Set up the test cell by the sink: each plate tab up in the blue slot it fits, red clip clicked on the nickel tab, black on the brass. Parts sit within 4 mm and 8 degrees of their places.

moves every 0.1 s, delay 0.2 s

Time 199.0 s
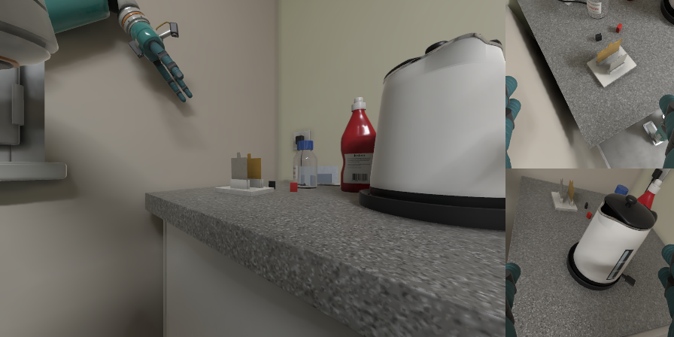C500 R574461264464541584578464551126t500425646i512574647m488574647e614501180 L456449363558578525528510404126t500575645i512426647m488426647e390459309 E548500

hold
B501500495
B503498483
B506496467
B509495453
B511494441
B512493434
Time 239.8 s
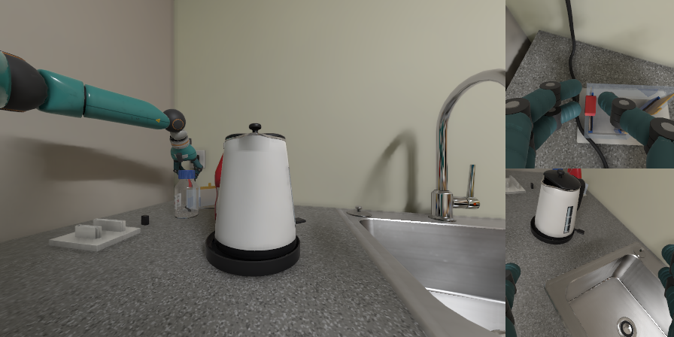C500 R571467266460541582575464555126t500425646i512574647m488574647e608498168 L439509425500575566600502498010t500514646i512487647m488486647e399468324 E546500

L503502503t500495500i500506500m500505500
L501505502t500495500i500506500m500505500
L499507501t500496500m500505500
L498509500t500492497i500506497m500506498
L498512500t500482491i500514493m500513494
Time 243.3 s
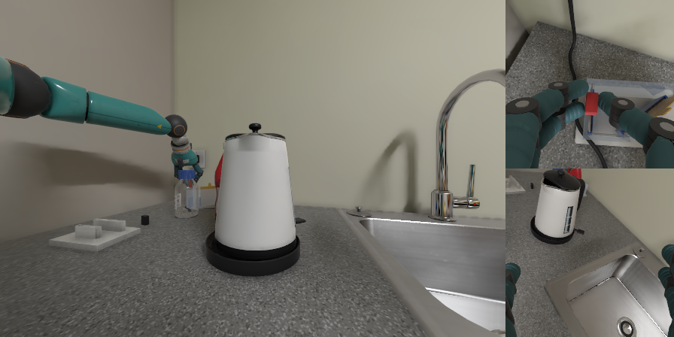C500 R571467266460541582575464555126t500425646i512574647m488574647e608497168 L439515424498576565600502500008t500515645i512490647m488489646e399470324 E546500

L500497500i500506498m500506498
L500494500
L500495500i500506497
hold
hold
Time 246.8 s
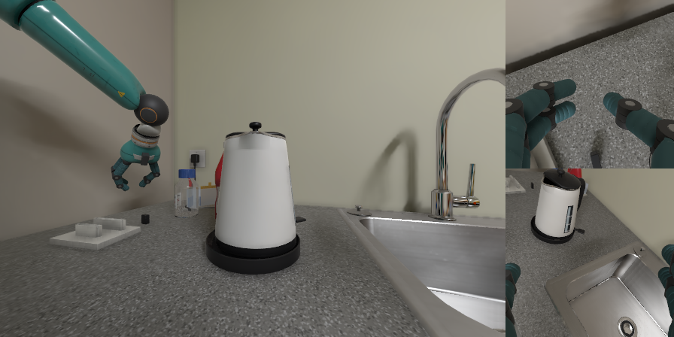C500 R571467266460541582575464555126t500425646i512574647m488574647e609497168 L417516376450577541564501577025t500521645i512479647m488479647e403432304 E546500

L526518488500486500500e498540533
L523514492500490500500e499537527
L516510495500493500500e500528519
L509506498500496500500e502515510
L503501499
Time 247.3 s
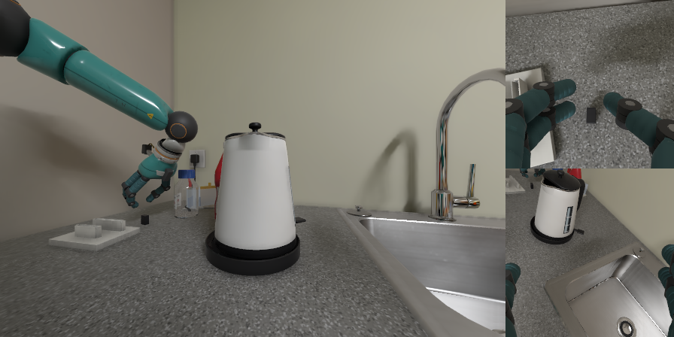C500 R571467266460541582575464555126t500425646i512574647m488574647e609497168 L428525369442577528545501589025t500521645i512479647m488479647e403450318 E546500

hold
hold
L500505501t500499500i500502500m500502500
L500510501t500498500
L501513500t500497499i500502499m500502499
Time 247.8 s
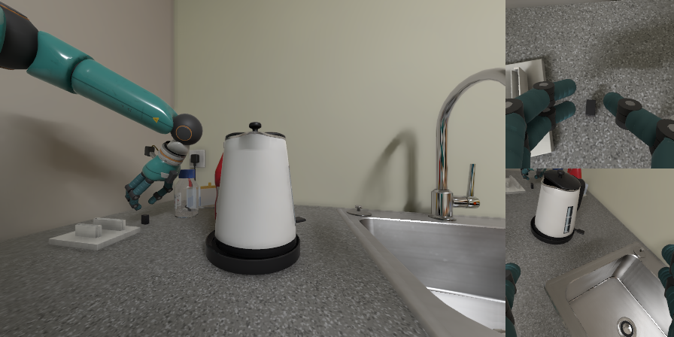C500 R571467266460541582575464555126t500425646i512574647m488574647e609497168 L429526369442577527544501590025t500521645i512480647m488480647e403451319 E546500

L501514500t500499500i500501500m500501500
L500513500t500497499i500502499m500502499
L500512500t500500501i500500501m500500501
L500510500t500498500i500502500m500502500
L500509500
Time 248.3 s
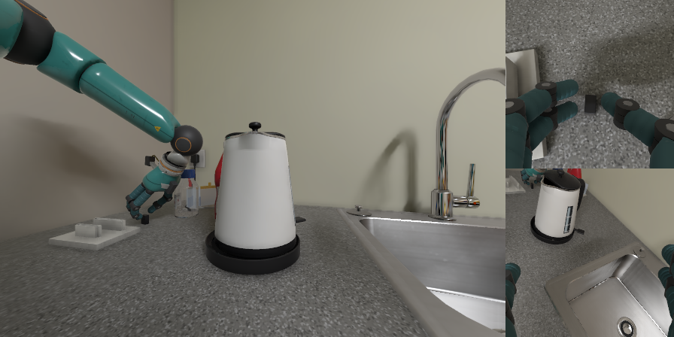C500 R571467266460541582575464555126t500425646i512574647m488574647e609497168 L429533369442577527544501590019t500518645i512482646m488482646e409448320 E546500

L500505500t500500501i500501500m500501500
Lt500501500
hold
Lt500495500i500504500m500504500
Lt500495500
Li500505500m500505500
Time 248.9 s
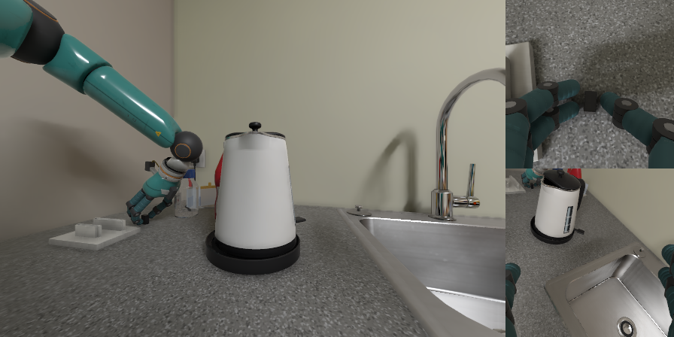C500 R571467266460541582575464555126t500425646i512574647m488574647e609497168 L429535369442577527544501590019t500519645i512483646m488483646e410448321 E546500

Lt500495500i500505500m500505500
Lt500495500i500505500m500505500
Lt500500499i500502500m500502500
Lt500497498i500502499m500502499
hold
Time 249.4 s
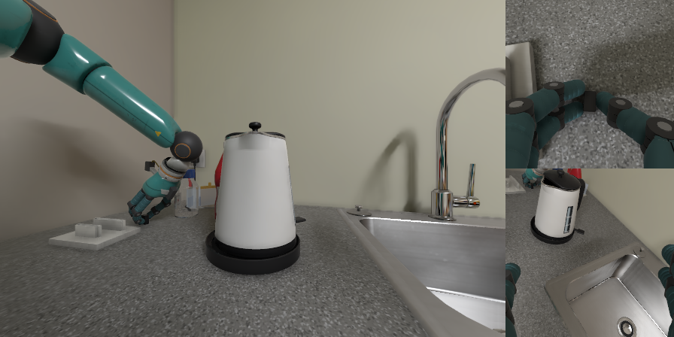C500 R571467266460541582575464555126t500425646i512574647m488574647e609497168 L429535369442577527544501590008t500513646i512488647m488488647e410448321 E546500

Lt500495499i500503499m500503499
hold
hold
hold
hold
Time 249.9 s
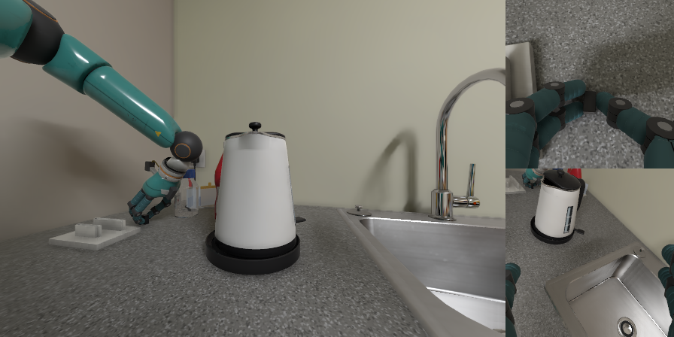C500 R571467266460541582575464555126t500425646i512574647m488574647e609497168 L429535369442577527544501590008t500513646i512488647m488488647e410448321 E546500

L500495500
L500488500
L500480500
L500475500
L500478500
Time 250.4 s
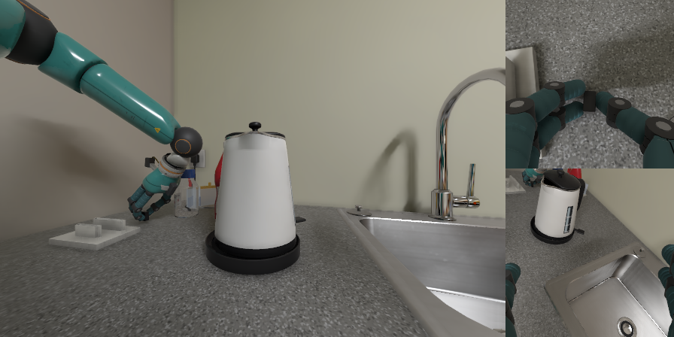C500 R571467266460541582575464555126t500425646i512574647m488574647e609497168 L429530369442577527544501590008t500513646i512488647m488488647e406449320 E546500

L500484500e495500497
L500492500e500496498
hold
hold
hold
